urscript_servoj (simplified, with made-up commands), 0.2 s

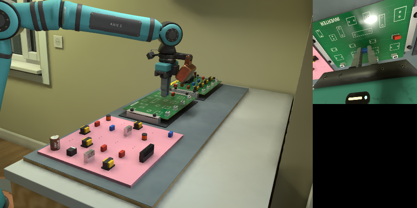R joints -30 11 86 0 82 39, 678 359 78, 0 -1 -100, 15 99 -1, 17. Camera 975 -674 409, -29 90 -33, 95 32 5
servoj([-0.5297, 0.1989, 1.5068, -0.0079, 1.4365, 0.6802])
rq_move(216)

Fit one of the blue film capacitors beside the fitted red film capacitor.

servoj([-0.5647, 0.2166, 1.4973, -0.0012, 1.4265, 0.7151])
rq_move(255)
